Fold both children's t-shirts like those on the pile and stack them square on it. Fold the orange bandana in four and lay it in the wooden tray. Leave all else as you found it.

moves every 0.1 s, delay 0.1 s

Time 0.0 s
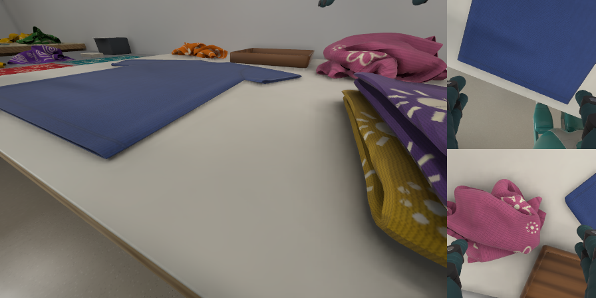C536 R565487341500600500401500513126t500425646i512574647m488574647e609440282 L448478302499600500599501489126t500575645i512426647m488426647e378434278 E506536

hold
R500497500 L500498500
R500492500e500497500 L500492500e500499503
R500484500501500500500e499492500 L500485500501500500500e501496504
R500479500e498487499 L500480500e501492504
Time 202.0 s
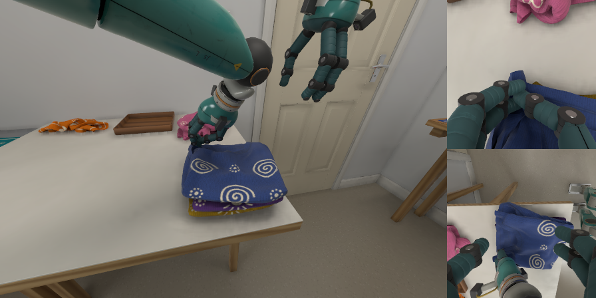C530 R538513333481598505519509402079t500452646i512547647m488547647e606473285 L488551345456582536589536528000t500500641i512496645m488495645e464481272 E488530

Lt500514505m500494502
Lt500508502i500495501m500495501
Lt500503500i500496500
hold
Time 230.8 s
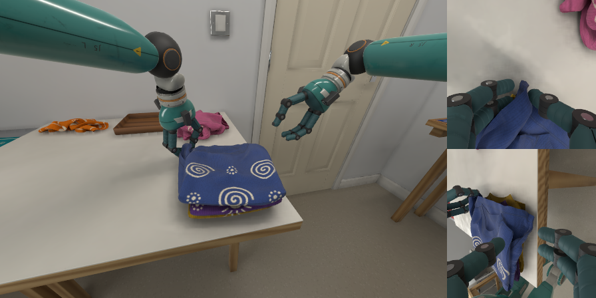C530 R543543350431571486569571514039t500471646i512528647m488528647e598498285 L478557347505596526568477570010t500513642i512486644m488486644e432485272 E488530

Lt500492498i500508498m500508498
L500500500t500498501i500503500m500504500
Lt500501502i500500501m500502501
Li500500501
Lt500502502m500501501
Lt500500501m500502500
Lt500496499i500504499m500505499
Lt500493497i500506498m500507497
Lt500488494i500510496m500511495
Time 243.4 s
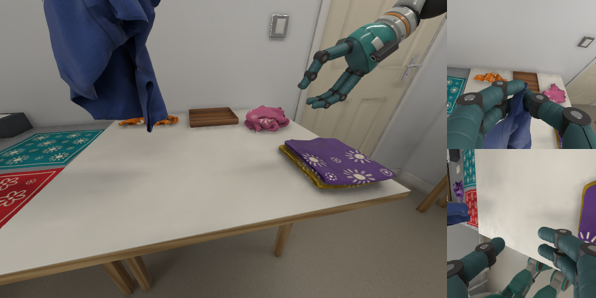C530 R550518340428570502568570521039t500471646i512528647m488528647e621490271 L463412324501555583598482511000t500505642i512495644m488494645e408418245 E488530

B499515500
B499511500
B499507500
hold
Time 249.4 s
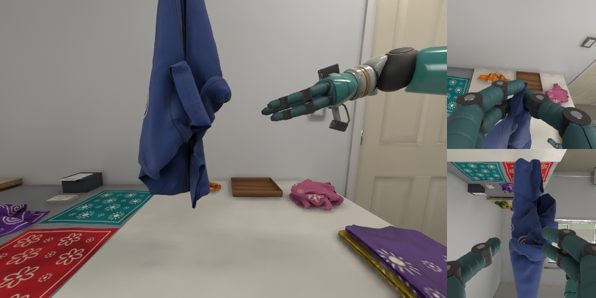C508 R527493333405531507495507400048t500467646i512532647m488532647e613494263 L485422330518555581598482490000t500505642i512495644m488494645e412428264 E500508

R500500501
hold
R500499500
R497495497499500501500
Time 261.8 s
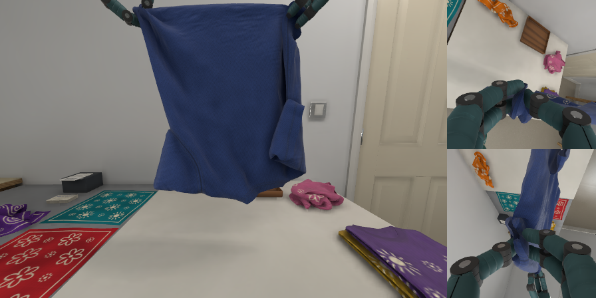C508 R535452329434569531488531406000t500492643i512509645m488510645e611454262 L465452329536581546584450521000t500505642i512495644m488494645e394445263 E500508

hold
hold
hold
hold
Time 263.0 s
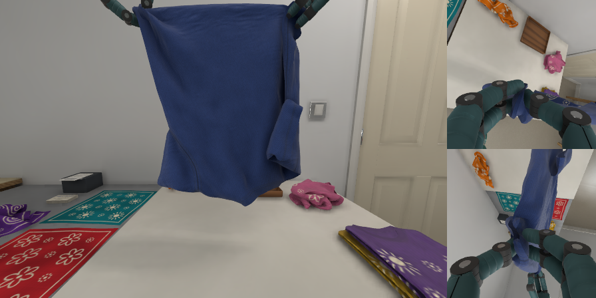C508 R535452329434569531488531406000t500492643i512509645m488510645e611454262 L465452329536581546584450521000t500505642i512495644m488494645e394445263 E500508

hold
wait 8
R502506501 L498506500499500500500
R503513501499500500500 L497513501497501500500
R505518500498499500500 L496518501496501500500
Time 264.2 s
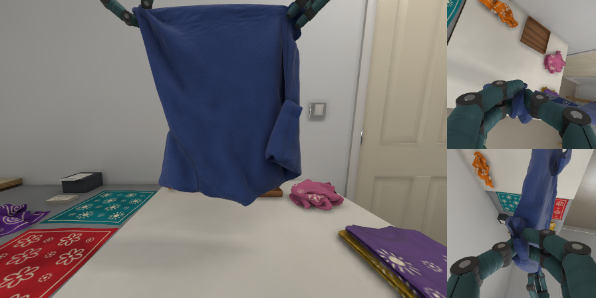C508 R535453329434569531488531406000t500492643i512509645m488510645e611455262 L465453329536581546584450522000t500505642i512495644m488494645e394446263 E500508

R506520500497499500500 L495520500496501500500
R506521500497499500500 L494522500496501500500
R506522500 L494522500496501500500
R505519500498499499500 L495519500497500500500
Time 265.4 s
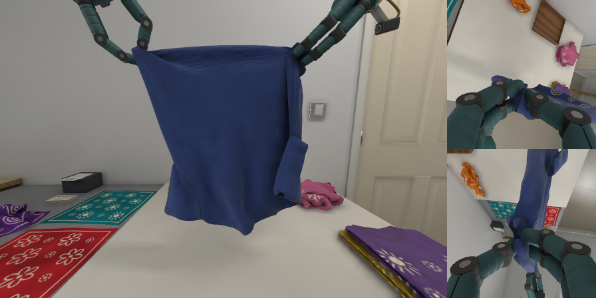C508 R538468329434571525490526404000t500492643i512508644m488510646e615462261 L462468329537586536585453525000t500505642i512495644m488494645e390452264 E500508

R502499486499500500500 L498499486499500500500
R502500473498500500500 L499499473497501500500
R502499467498500499500 L499498467497501499500
R502499467 L499500467496501499500e487495484
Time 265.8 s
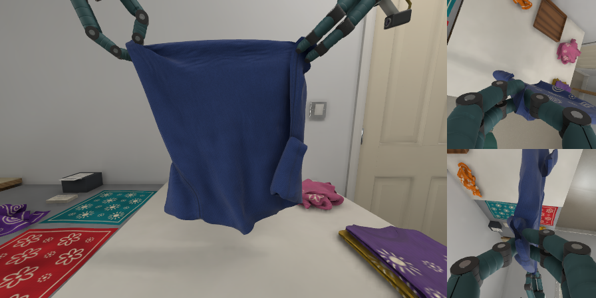C508 R538468323434571524491524403000t500492643i512508644m488510646e618461257 L462468323537586535585453525000t500505642i512495644m488494645e388452261 E500508

R502500468498499500500 L499500468496501500500
R502501468497499500500 L500500468496501500500
R502501468497499499500 L500501468495501499500
R501500468498499499500 L499500468495501499500
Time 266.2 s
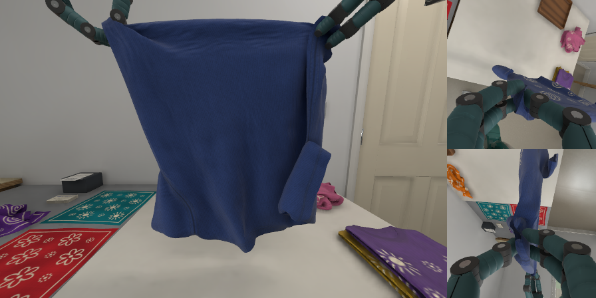C508 R538469307434572521492521403000t500492643i512508645m488510646e625460248 L462469307538588529585454527000t500505642i512495644m488494645e382450254 E500508

R501500468498499499500 L499500468495501499500
R501501469497499499500 L500501470495501499500
R501502472497499499500 L500502472495501500500
R502502474497499499500 L500502474495502500500
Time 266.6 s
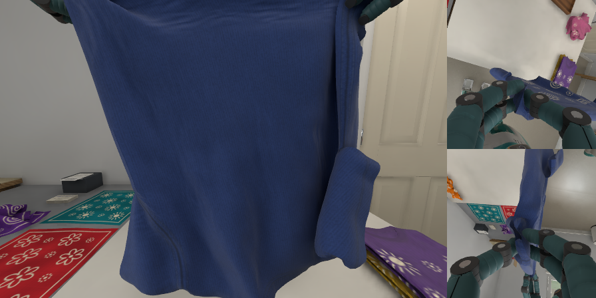C508 R538469295435574519493519402000t500492643i512508645m488510646e628459243 L462469295539589524585455529000t500505642i512495644m488494645e379450250 E500508

R502502478497499499500 L500502478494502499500
R501503482496499499500 L500503482494501499500
R501507487497499499500 L499507487495501499500
R501512490497499499500 L499512490496501500500
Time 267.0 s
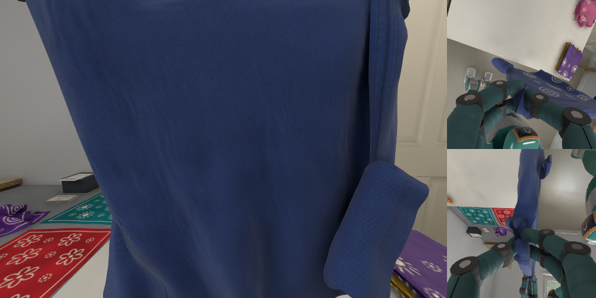C508 R538471286436576514495514401000t500493643i512508645m488510646e630458238 L462471286540590516585457531000t500505642i512495644m488494645e377450248 E500508

R501524492497499498500 L499524492497501500500
R501536494498499497500 L499536494497501500500
R500546495498499497500e505506492 L499547495497501500500e490512491
R501551496497500497500 L499553495498501500500
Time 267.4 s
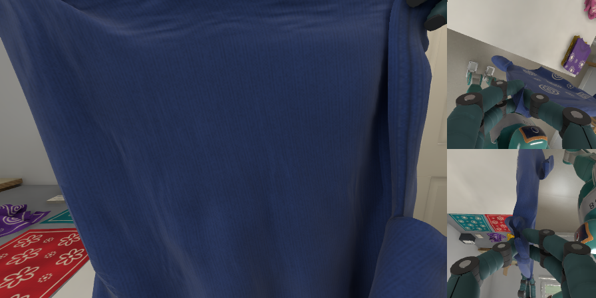C508 R538481282438578511496511401000t500493643i512508645m488510646e632459235 L462481282540591511585458532000t500505642i512495644m488494645e375453246 E500508

R501551497497500498500 L499552496498501500500
R501549499498499498500 L498550499497500500500
R501546504499499497500 L498546505
R501542511500500496500 L498543511
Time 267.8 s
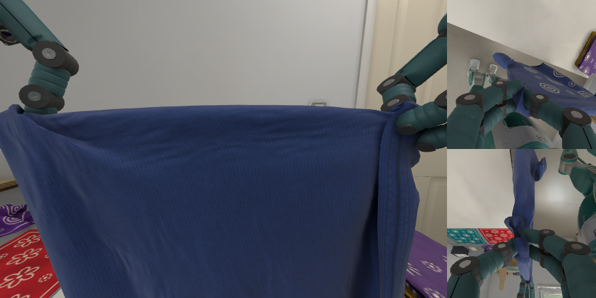C508 R537503281441580507498507400000t500493643i512508645m488510646e633464234 L462503281541591507585459533000t500505642i512495644m488494645e372460244 E500508

R500539519500501496500 L498541518
R500538526500501496500 L498539525501501501500
R501536531500500496500 L498537530e507518516
R501534533500500496500 L498535533
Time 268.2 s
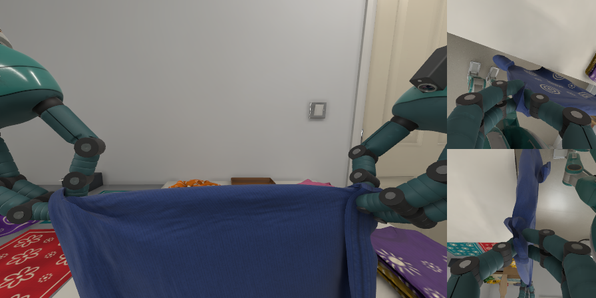C508 R537521288445583507498506400000t500493643i512508645m488510646e631473242 L462521288541591507585459532000t500505642i512495644m488494645e373469249 E500508

R501532533501500496500 L498533533
R501529532501501496500 L498531531
R501527530502501497500 L498528530502499501500
R501526530504501497500 L498526529504499501500
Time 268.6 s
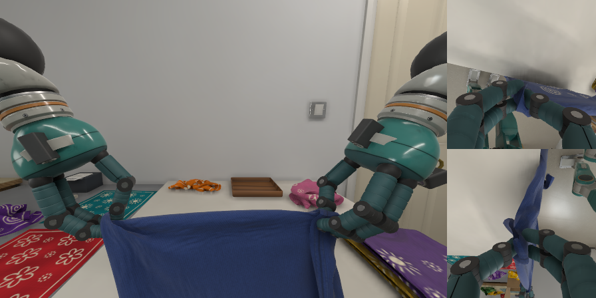C508 R537535302449586507498506400000t500493643i512508645m488510646e625482252 L462535302541591507585459532000t500505642i512495644m488494645e377477256 E500508

R501524530504502497500 L498524530504499500500
R501522530504502497500e487509514 L497523530504499500500
R501520530504501497500 L497521529504500501500
R501518530504501498500 L498518529504500501500
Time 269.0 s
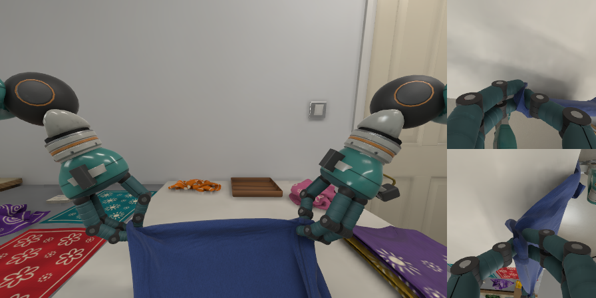C508 R537545315453587511497511401000t500493643i512508645m488510646e619488258 L462546315541591511585458532000t500505642i512495644m488494645e381484261 E500508

R501515529503502498500 L498515528504499500500
R501513527503502498500 L498513527504499500500
R501510527505501498500 L497510526504499500500
R502509526505501498500 L497509525505499501500
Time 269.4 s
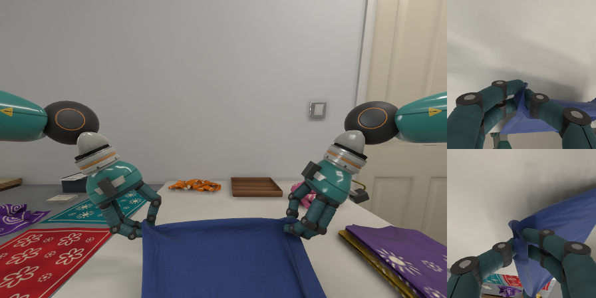C508 R537552328455588516496516401000t500493643i512508645m488510646e613492264 L463552328541590516585456530000t500505642i512495644m488494645e386489265 E500508

R502507525505502499500 L498508524505499501500
R502507524505502499500 L498507524505499500500
R502506523505501499500 L498505524505499500500
R502505523505501499500 L497505523505499500500e509502506
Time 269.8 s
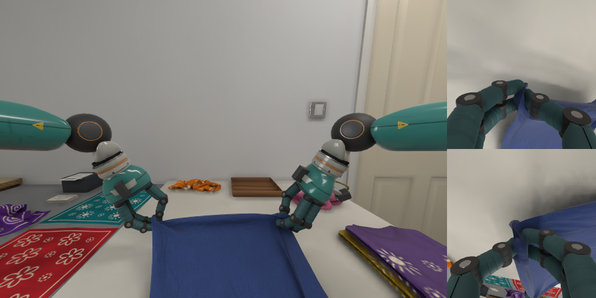C508 R537556338457587523495522403000t500493643i512508645m488510646e608495267 L463556338541589522584454528000t500505642i512495644m488494645e391493268 E500508

R501504523505502499500m500481491 L498504523505499500500
R501503522505502499500 L497503521505499501500
R502502514 L498502513
hold
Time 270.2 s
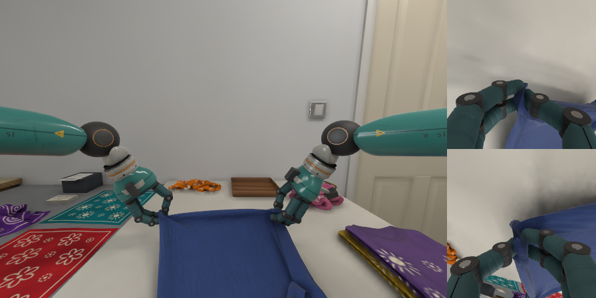C508 R537558348458586529493529404000t500492643i512508645m488510646e603497270 L463558348540587529584452526000t500505642i512495644m488494645e396494271 E500508

hold
hold
hold
E500511
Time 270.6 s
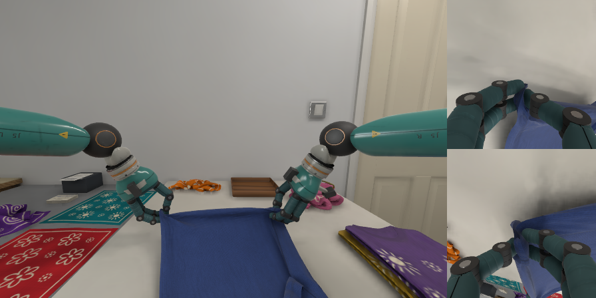C508 R537558349458586530493530405000t500492643i512508645m488510646e603497270 L463558349540587530584452526000t500505642i512495644m488494645e396495272 E500508

L498499501 E500536
E500568
E500594
E500602
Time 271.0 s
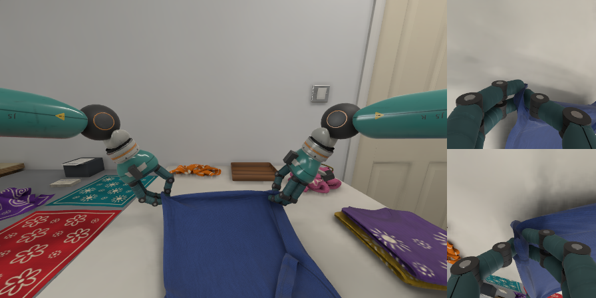C515 R537555349458586530493530405000t500492643i512508645m488510646e603494270 L463555349540587530584452526000t500505642i512495644m488494645e396491271 E500515

E500589
E500559
hold
hold
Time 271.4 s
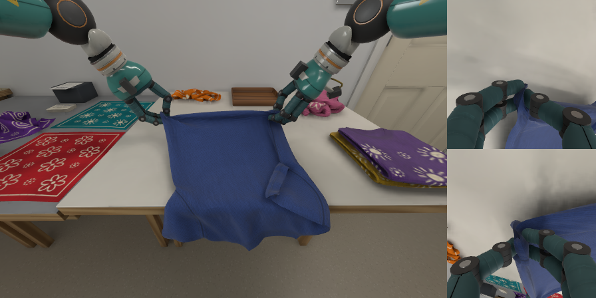C539 R537545350458586530493530405000t500492643i512508645m488510646e603484271 L463545350540587530584452526000t500505642i512495644m488494645e396482273 E500539

hold
hold
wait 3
B502500500
B511500500
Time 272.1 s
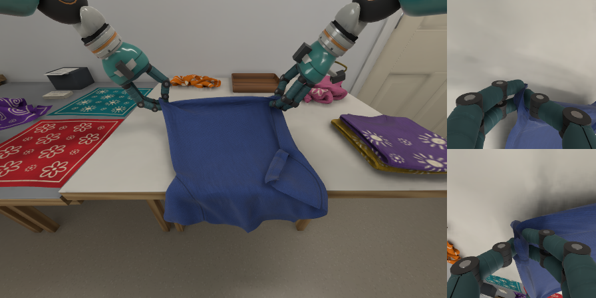C540 R537545350458586530493530405000t500492643i512508645m488510646e603484271 L463545350540587530584452526000t500505642i512495644m488494645e396481273 E500540

B525500500
B540500501
B551500501
B555500501
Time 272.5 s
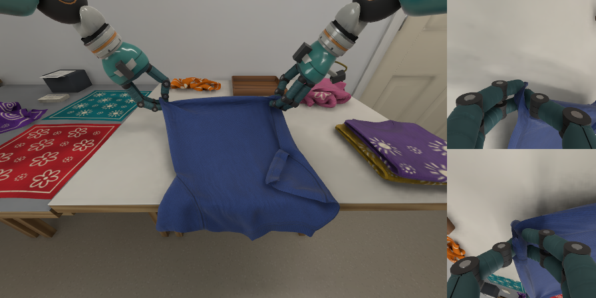C540 R537544350458586530493530405000t500492643i512508645m488510646e603484272 L463544350540587530584452526000t500505642i512495644m488494645e396481274 E500540

B554500501
B548500501
B537500500
B522500500
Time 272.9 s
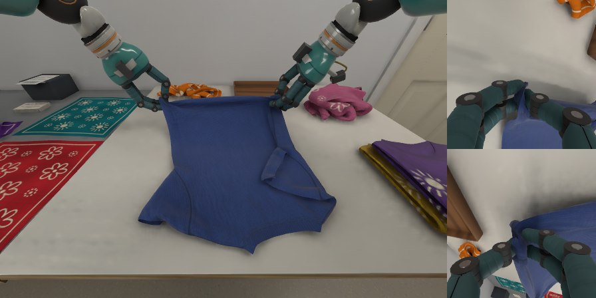C540 R537545350458586530493530405000t500492643i512508645m488510646e603484271 L463545350540587530584452526000t500505642i512495644m488494645e396481272 E500540

hold
hold
hold
hold
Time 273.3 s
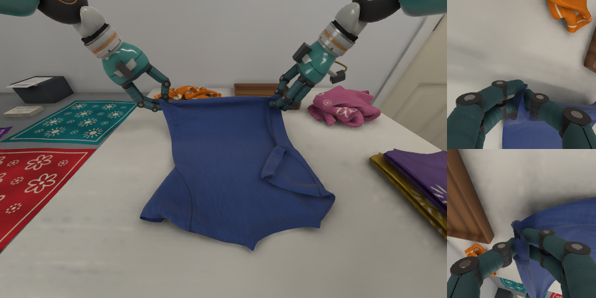C540 R537545350458586530493530405000t500492643i512508645m488510646e603484272 L463545350540587530584452526000t500505642i512495644m488494645e396481273 E500540

hold
hold
hold
hold
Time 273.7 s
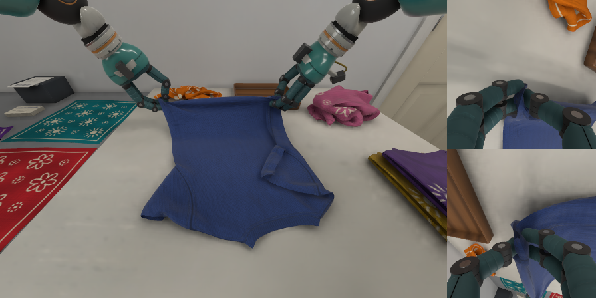C540 R537545350458586530493530405000t500492643i512508645m488510646e603484271 L463545350540587530584452526000t500505642i512495644m488494645e396481273 E500540

hold
hold
R500502502 L500502502
R499505504500500499500 L500504504499500501500
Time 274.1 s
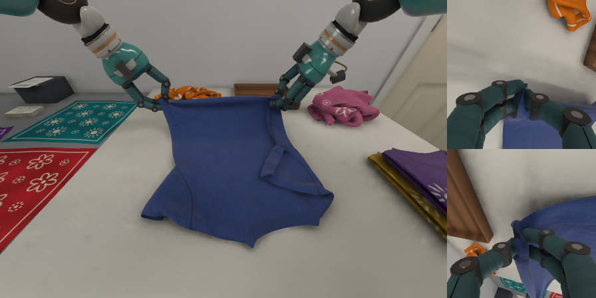C540 R537545350458586530493530405000t500492643i512508645m488510646e602484272 L463545350540587530584452526000t500505642i512495644m488494645e397481273 E500540

R500508506499500498500 L499507506
R501509507 L498509508
R500511507499501498500 L499511508499500501500
R500512508499501498500 L499511509499500502500
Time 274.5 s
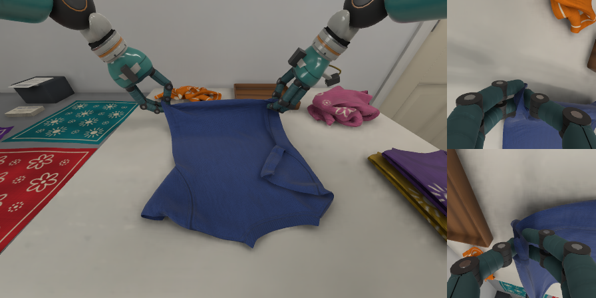C540 R537548352460587529494529404000t500493643i512508645m488510646e600485273 L463548352539587529584453527000t500505642i512495644m488494645e399483274 E500540

R500511508499500498500 L499510508
R500511507499500498500 L498510507499500501500
R500509506 L499509507
R500507505500500499500 L499506506500500501500
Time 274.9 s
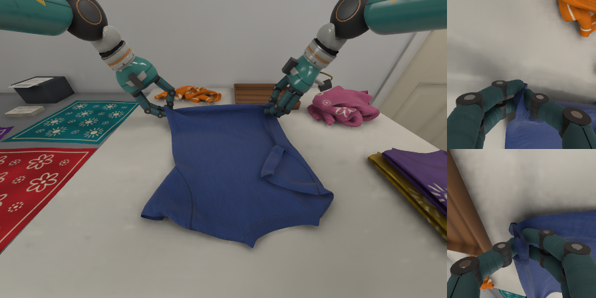C540 R536553356462588527494527404000t500493643i512508645m488510646e593488276 L463554356538589527585455527000t500505642i512495644m488494645e405486277 E500540

R501504503 L499503503
R501501501500501499500
hold
hold
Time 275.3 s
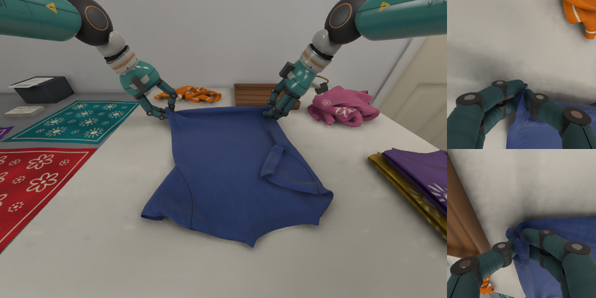C540 R536555356463589527494527404000t500493643i512508645m488510646e592488276 L463555357537589527586456527000t500505642i512495644m488494645e406486277 E500540

hold
E500506
E500520
E500533
E500532
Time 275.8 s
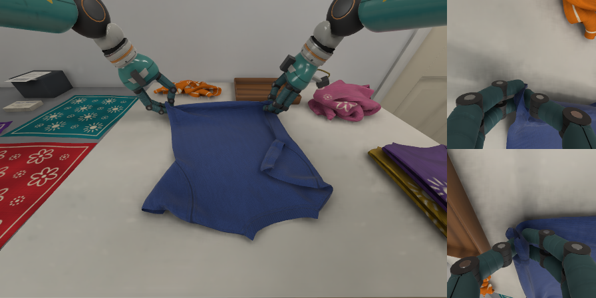C543 R536554357463589527494527404000t500493643i512508645m488510646e592487277 L463554357537589527586456527000t500505642i512495644m488494645e406486278 E500543

hold
hold
hold
hold
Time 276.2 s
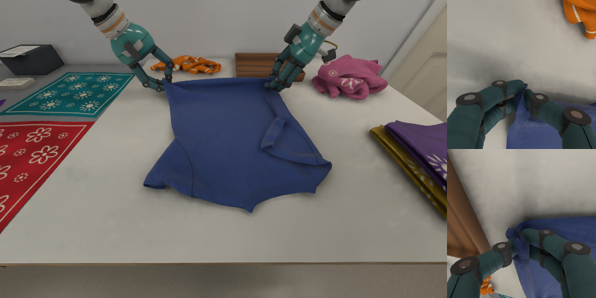C548 R536552358463589527494527404000t500492643i512509645m488510646e592485278 L463552358537589527586456527000t500505642i512495644m488494645e406483279 E500548

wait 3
Rt500517491i500487494m500485493 Lt500483491i500513493m500515493
Rt500513494i500490496m500488495 Lt500493497i500505497m500506497
Rt500511495i500491497m500490496 Lt500505502i500495501m500496501
Rt500503498i500497499m500496498 Lt500509503i500492502m500493502
Rt500495501i500504501m500502500 Lt500509503i500492502m500492502
R501499500t500492502i500506501m500504501 L499499501t500506502i500494502
Rt500492502i500506501m500505501 Lt500502501i500498501m500498500
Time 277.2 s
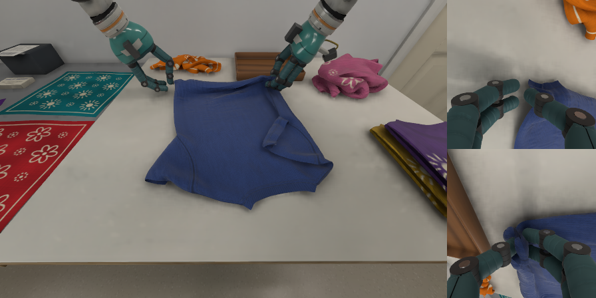C548 R536552358463589527494527404004t500489644i512510646m488511646e593485278 L463552359537589527586456527009t500514645i512488646m488488647e406483278 E500548

Rt500495502 Lt500501500i500499500m500499500
Rt500496501i500504501m500505501 Lt500502500i500498500m500498500
Ri500503500m500503500
hold
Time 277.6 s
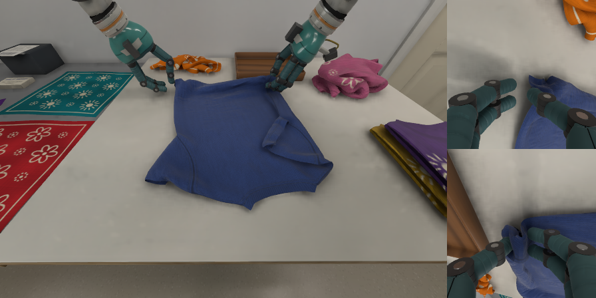C548 R536552358463589527494527404016t500483646i512516647m488516647e593485278 L463552359537589527586456527014t500516646i512485647m488485647e406483279 E500548

R500500500t500500499i500501500 Lt500500499
Rt500496499i500504500m500504500 Lt500503500i500497500m500497500
Ri500503500 L500500499
Rt500497500
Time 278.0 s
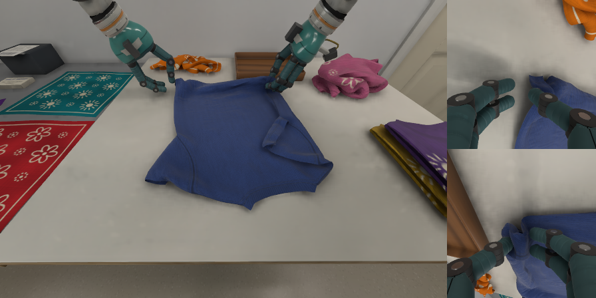C548 R536552358463589527494527404019t500481645i512518646m488518647e593485278 L463552359537589527586456527016t500517645i512484647m488484647e406483279 E500548

L499500500t500501500i500500499m500499500
R501499499t500496500i500504500m500504500 L499500500t500503500i500497500m500497500
Li500497500
Rt500497500
